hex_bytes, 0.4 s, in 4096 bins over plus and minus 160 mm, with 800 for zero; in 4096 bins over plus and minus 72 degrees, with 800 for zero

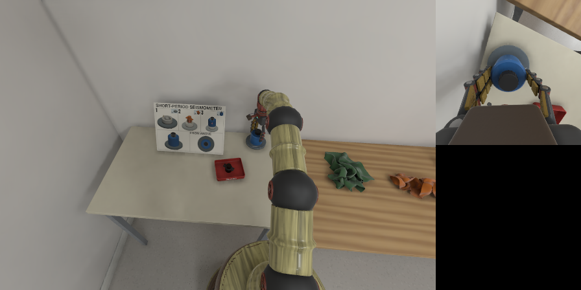R 249 865 816, 0 100 0, 35 0 -94, 79. Base. Camera 943, 0 76 64, 100 0 0

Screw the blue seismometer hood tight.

8057FD8047FE806AE07C5800800800
